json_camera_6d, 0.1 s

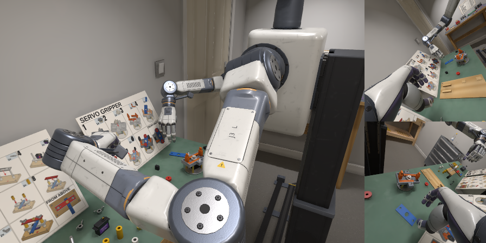R -43 70 1097, 7 92 39, -8 40 -91, 40, tips 15 19 124, 23 74 125, 6 74 125, -10 40 66, -21 39 59. L -200 114 689, 5 68 73, -8 73 -68, 40, tips 15 -19 124, 21 -74 125, 4 -74 125, -12 -75 122, -28 -77 109. Base. Camera 596, -1 -92 -39
{"right": {"position": [-0.043, 0.070, 1.097], "rotation": [0.994, -0.036, -0.101, -0.078, 0.397, -0.914], "gripper": 0.040, "thumb": [0.015, 0.019, 0.124], "index": [0.023, 0.074, 0.125], "middle": [0.006, 0.074, 0.125], "ring": [-0.010, 0.040, 0.066], "little": [-0.021, 0.039, 0.059]}, "left": {"position": [-0.200, 0.114, 0.689], "rotation": [0.996, 0.028, -0.088, -0.080, 0.730, -0.678], "gripper": 0.040, "thumb": [0.015, -0.019, 0.124], "index": [0.021, -0.074, 0.125], "middle": [0.004, -0.074, 0.125], "ring": [-0.012, -0.075, 0.122], "little": [-0.028, -0.077, 0.109]}, "base": [0.000, 0.000, 0.000]}

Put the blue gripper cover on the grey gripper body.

{"right": {"position": [-0.046, 0.095, 1.117], "rotation": [0.972, 0.070, -0.224, -0.233, 0.386, -0.893], "gripper": 0.040, "thumb": [0.015, 0.019, 0.125], "index": [0.023, 0.075, 0.125], "middle": [0.006, 0.075, 0.125], "ring": [-0.010, 0.040, 0.066], "little": [-0.021, 0.039, 0.060]}, "left": {"position": [-0.200, 0.114, 0.689], "rotation": [0.996, 0.028, -0.088, -0.081, 0.730, -0.679], "gripper": 0.040, "thumb": [0.015, -0.019, 0.124], "index": [0.021, -0.074, 0.125], "middle": [0.004, -0.075, 0.125], "ring": [-0.012, -0.075, 0.122], "little": [-0.028, -0.078, 0.109]}, "base": [0.000, 0.000, 0.000]}
